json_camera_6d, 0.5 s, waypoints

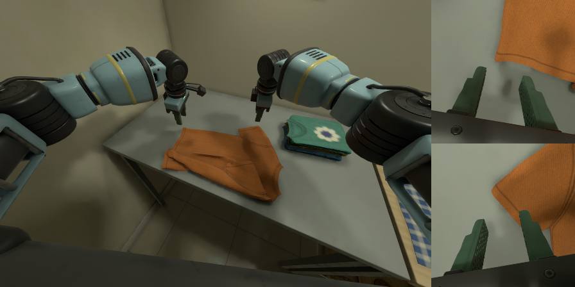R 178 -120 600, 4 54 84, -20 83 -52, 38. L -139 -106 585, -7 54 84, -21 81 -54, 40. Base. Head 6 49. Camera 1256, 0 -66 -75
{"right": {"position": [0.178, -0.120, 0.600], "rotation": [0.978, 0.153, -0.139, -0.204, 0.828, -0.521], "gripper": 0.038}, "left": {"position": [-0.139, -0.106, 0.585], "rotation": [0.976, 0.210, -0.055, -0.205, 0.814, -0.543], "gripper": 0.040}, "base": [0.000, 0.000, 0.000], "head": [0.101, 0.851]}

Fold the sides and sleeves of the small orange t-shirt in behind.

{"right": {"position": [0.179, -0.119, 0.604], "rotation": [0.977, 0.164, -0.140, -0.213, 0.823, -0.526], "gripper": 0.038}, "left": {"position": [-0.138, -0.106, 0.589], "rotation": [0.976, 0.211, -0.054, -0.206, 0.812, -0.547], "gripper": 0.040}, "base": [0.002, -0.001, 0.000], "head": [0.101, 0.851]}
